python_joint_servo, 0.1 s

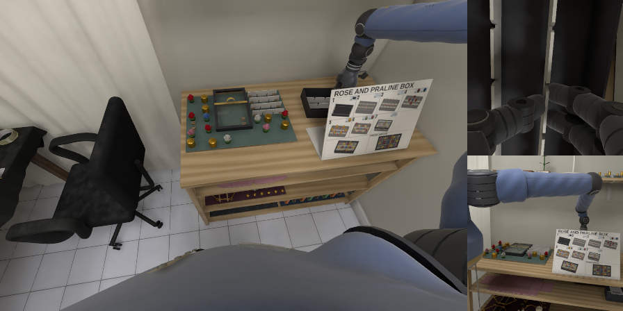R joints 100 49 -127 69 -71 17 -66, 831 -621 52, -9 -1 -100, -99 9 9, 0, tips 0 -9 176, 15 10 177, -15 9 177. Torso joints 707. Base. Head -6 57. Camera 127 -15 719, 54 -5 -84, -10 -99 0
arm.servo_j([1.754, 0.861, -2.209, 1.196, -1.233, 0.303, -1.149])
arm.gripper.move(0.000)
arm.move_thumb(0.000, -0.009, 0.176)
arm.move_index(0.015, 0.010, 0.177)
arm.move_middle(-0.015, 0.009, 0.177)
torso.move(0.707)
base.move(0.000, 0.000, 0.000)
head.move(-0.103, 0.988)

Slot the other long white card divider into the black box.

arm.servo_j([1.741, 0.860, -2.206, 1.189, -1.222, 0.306, -1.152])
arm.move_thumb(0.000, 0.017, 0.162)
arm.move_index(0.015, -0.011, 0.167)
arm.move_middle(-0.015, -0.010, 0.168)
head.move(-0.101, 0.988)
